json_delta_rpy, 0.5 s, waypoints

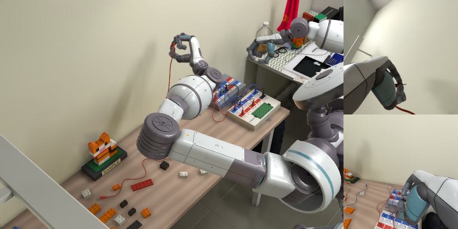R 635 -402 272, 0 57 -82, 100 1 0, 7, tips 24 39 134, 26 77 135, 9 54 93. L 812 7 504, 96 25 -7, -24 73 -65, 0, tips 25 -43 133, 28 -69 136, 9 -56 78. Camera -244 1157 1560, 50 -54 -68, -74 -67 -1

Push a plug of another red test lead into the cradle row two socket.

{"right": {"position": {"x": 0.0, "y": -0.4, "z": -0.3}, "rotation": {"roll": 0.1, "pitch": 0.0, "yaw": 0.0}, "thumb": {"thumb_x": -0.1, "thumb_y": -0.2, "thumb_z": 0.0}, "index": {"index_x": -0.1, "index_y": -0.2, "index_z": 0.0}, "middle": {"middle_x": 0.0, "middle_y": 0.1, "middle_z": 0.2}}, "left": {"position": {"x": -28.9, "y": -86.2, "z": -83.3}, "rotation": {"roll": 5.4, "pitch": 2.6, "yaw": 1.7}, "thumb": {"thumb_x": 0.6, "thumb_y": -4.2, "thumb_z": -2.0}, "index": {"index_x": 0.7, "index_y": 4.0, "index_z": -2.0}, "middle": {"middle_x": 0.0, "middle_y": 0.0, "middle_z": 0.3}}}
